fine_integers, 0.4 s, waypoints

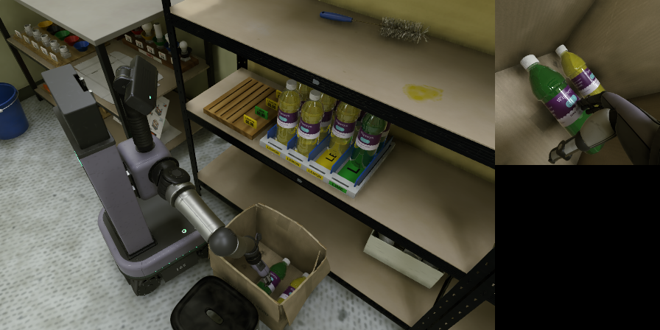R 261 -430 97, -6 18 -98, 24 -95 -19, 81, tips 13 -8 104, 18 88 105, 3 87 105, -11 88 103. Base. Camera -167 -947 1521, 39 55 -74, 82 -58 0
26128,-43023,9714,-29288,-3682,571,8060,1296,-826,10394,1771,8766,10472,293,8723,10456,-1073,8826,10255,0,0,0

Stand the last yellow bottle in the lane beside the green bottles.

25115,-39431,9194,-29090,-3800,521,8060,1299,-850,10449,1744,8686,10559,313,8576,10543,-1131,8758,10250,3,0,-4
